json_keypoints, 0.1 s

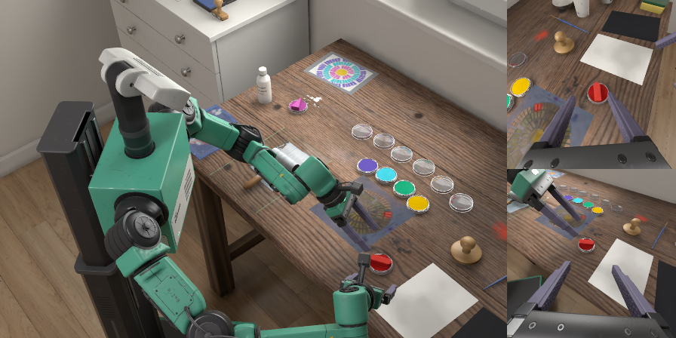R 571 -98 103, 23 73 -65, 96 -30 0, 80. L 562 62 81, 61 -17 -77, -27 -96 0, 62. Camera 518 -1091 1438, -14 71 -69, 99 12 -8
{"right": {"points": [544.4, -185.4, 180.6, 523.7, -83.1, 103.2, 619.2, -112.7, 103.1]}, "left": {"points": [488.8, 82.7, 173.7, 550.8, 22.6, 80.9, 573.1, 101.2, 80.8]}}

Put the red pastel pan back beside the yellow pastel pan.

{"right": {"points": [544.8, -185.7, 180.3, 523.8, -83.3, 103.1, 619.4, -112.7, 102.8]}, "left": {"points": [492.5, 64.1, 143.1, 563.6, -1.7, 57.4, 585.0, 92.7, 57.4]}}
